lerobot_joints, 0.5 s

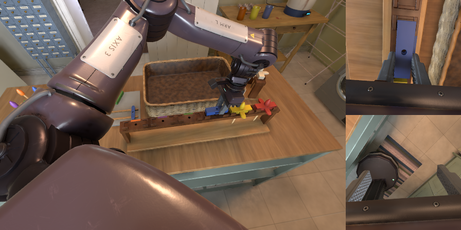R joints 141 50 -142 94 -79 29 122, 496 -366 1175, 0 0 -100, 0 -100 0, 110. L joints 109 14 -123 77 -73 25 105, 541 115 1051, -8 8 -99, 71 71 0, 25. Torso joints 839. Base. Head 36 54. Camera 116 42 1542, 47 35 -81, 59 -80 0
{"right_j1.pos": 140.6, "right_j2.pos": 50.1, "right_j3.pos": -141.6, "right_j4.pos": 93.8, "right_j5.pos": -79.2, "right_j6.pos": 29.0, "right_j7.pos": 122.4, "right_grip.pos": 100, "left_j1.pos": 108.6, "left_j2.pos": 13.8, "left_j3.pos": -122.7, "left_j4.pos": 77.1, "left_j5.pos": -73.1, "left_j6.pos": 25.2, "left_j7.pos": 105.3, "left_grip.pos": 23, "t1.pos": 838.5, "forward.pos": 0.0, "left.pos": 0.0, "turn_left.pos": 0.0, "pan.pos": 36.4, "tilt.pos": 54.2}

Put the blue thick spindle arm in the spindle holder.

{"right_j1.pos": 140.6, "right_j2.pos": 50.1, "right_j3.pos": -141.6, "right_j4.pos": 93.8, "right_j5.pos": -79.2, "right_j6.pos": 29.0, "right_j7.pos": 122.4, "right_grip.pos": 100, "left_j1.pos": 107.4, "left_j2.pos": 14.1, "left_j3.pos": -122.6, "left_j4.pos": 77.5, "left_j5.pos": -72.2, "left_j6.pos": 24.0, "left_j7.pos": 105.9, "left_grip.pos": 0, "t1.pos": 838.5, "forward.pos": 0.1, "left.pos": 0.1, "turn_left.pos": 0.0, "pan.pos": 36.4, "tilt.pos": 54.2}
